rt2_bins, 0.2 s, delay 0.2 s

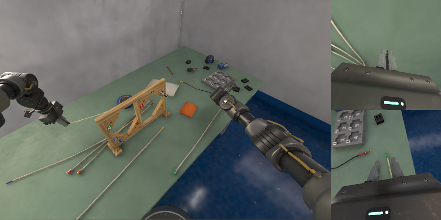R 750 -372 75, 52 -48 -71, -68 -73 0, 32. L 570 538 86, 2 -18 -98, 100 9 0, 5. Base. Head 0 50. Camera 127 0 725, 64 0 -77, 0 -100 0

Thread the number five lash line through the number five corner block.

0 128 128 128 128 128 128 181 125 138 125 128 128 128 255 128 128 128 128 128
